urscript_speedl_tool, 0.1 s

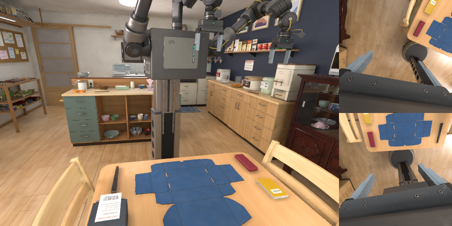R 187 -44 884, 0 100 0, -94 0 -35, 110. L 624 11 1022, 0 100 0, -94 0 -35, 110. Base. Camera 1290, 1 31 95, 100 -2 0

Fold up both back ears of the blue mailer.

speedl(in_tool([0.000, 0.000, 0.000, 0.00, 0.00, 0.00]), a=5) # right
rq_move(0) # right
speedl(in_tool([0.000, 0.000, 0.000, 0.00, 0.00, 0.00]), a=5) # left
rq_move(0) # left
set_base([0.001, 0.000, -0.41])
